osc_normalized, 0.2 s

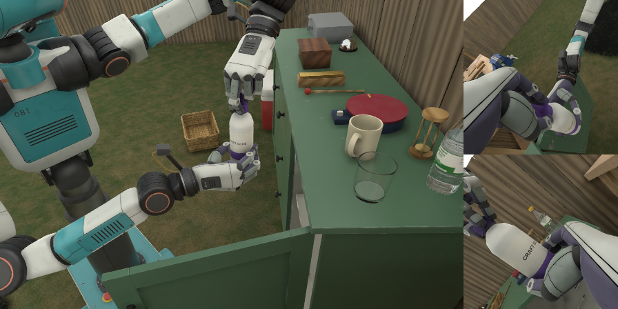R 456 297 915, -26 96 4, 97 26 2, 39, tips 15 17 122, 21 71 123, 3 70 123, -13 70 120, -28 67 108. L 452 294 1026, -3 -4 -100, -31 95 -3, 18, tips 16 -30 122, 24 -62 123, 5 -64 122, -8 -28 64, -17 -31 56. Camera 867 -84 1335, -61 50 -61, 68 73 -7

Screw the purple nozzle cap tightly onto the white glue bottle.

[0.000, 0.000, 0.000, 0.000, 0.000, 0.000, 0.49, 0.000, 0.000, 0.000, 0.000, 0.000, 0.000, 0.000, 0.000, 0.000, 0.000, 0.000, 0.000, 0.000, 0.000, 0.000, 0.010, 0.003, 0.002, 0.008, -0.011, -0.610, 0.92, -0.009, -0.004, 0.002, 0.000, 0.000, 0.000, 0.000, 0.000, 0.000, 0.000, 0.000, 0.000, 0.000, 0.000, 0.000]
